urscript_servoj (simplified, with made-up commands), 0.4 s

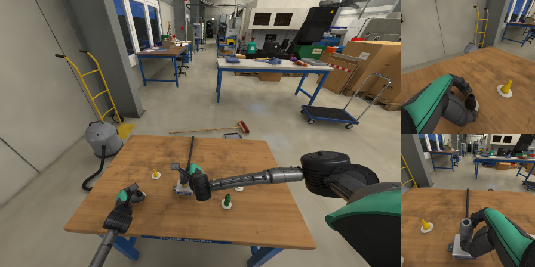R joints 55 42 -93 109 3 -68 139, 480 -75 866, 34 43 -83, 79 -61 0, 26, tips 15 26 124, 24 66 125, 6 67 125, -10 42 56, -22 41 51. L joints -1 13 -21 94 -21 -43 96, 507 143 787, 45 -43 -78, -70 -72 0, 43, tips 15 -18 124, 24 -76 125, 7 -76 125, -10 -40 66, -22 -39 60. Torso joints 345. Camera 100 -27 1415, 75 -25 -61, -30 -95 1
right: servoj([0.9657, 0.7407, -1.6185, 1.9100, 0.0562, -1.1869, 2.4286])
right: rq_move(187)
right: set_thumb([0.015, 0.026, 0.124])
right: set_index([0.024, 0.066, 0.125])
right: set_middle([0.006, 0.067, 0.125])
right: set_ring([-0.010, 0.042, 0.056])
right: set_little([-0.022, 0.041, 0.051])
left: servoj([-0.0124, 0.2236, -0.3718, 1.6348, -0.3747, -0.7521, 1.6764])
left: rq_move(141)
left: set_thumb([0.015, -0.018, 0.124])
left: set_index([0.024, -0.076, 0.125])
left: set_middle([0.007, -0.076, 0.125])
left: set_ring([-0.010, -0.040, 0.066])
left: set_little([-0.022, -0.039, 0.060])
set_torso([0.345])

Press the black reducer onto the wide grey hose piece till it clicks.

right: servoj([0.9459, 0.7254, -1.6215, 1.8718, 0.0349, -1.1645, 2.4392])
right: rq_move(229)
right: set_thumb([0.019, 0.059, 0.111])
right: set_index([0.021, 0.048, 0.119])
right: set_middle([0.006, 0.051, 0.118])
right: set_little([-0.021, 0.041, 0.051])
left: servoj([-0.0088, 0.2229, -0.3718, 1.6302, -0.3722, -0.7518, 1.6748])
left: set_index([0.024, -0.075, 0.125])
left: set_middle([0.006, -0.075, 0.125])
left: set_ring([-0.010, -0.041, 0.066])
left: set_little([-0.021, -0.039, 0.060])
